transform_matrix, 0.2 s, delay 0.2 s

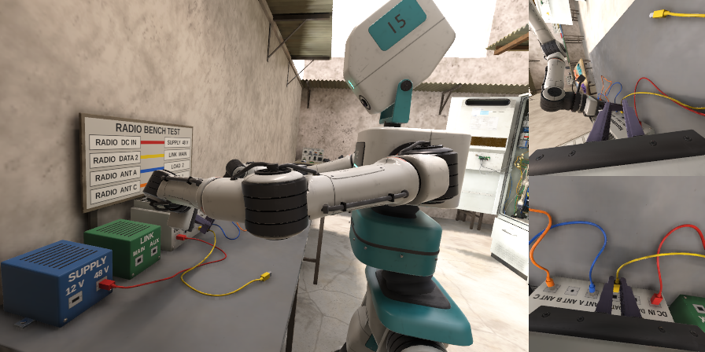R 643 -95 44, 42 0 -91, 0 100 0, 14. L 557 73 149, 0 -87 -50, 0 50 -87, 26. Base. Camera 230 774 397, 22 -96 -14, -97 -24 8
right matrix: -0.907 -0.001 0.422 0.643 -0.003 1.000 -0.003 -0.095 -0.422 -0.004 -0.907 0.044; gripper: 0.014
left matrix: -1.000 0.003 -0.001 0.557 0.002 0.497 -0.868 0.073 -0.002 -0.868 -0.497 0.149; gripper: 0.026
base: 0.000 0.000 0.000

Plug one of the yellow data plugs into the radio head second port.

right matrix: -0.905 -0.001 0.425 0.644 -0.001 1.000 0.000 -0.095 -0.425 -0.001 -0.905 0.044; gripper: 0.000
left matrix: -1.000 0.003 -0.003 0.557 0.004 0.497 -0.868 0.072 -0.001 -0.868 -0.497 0.149
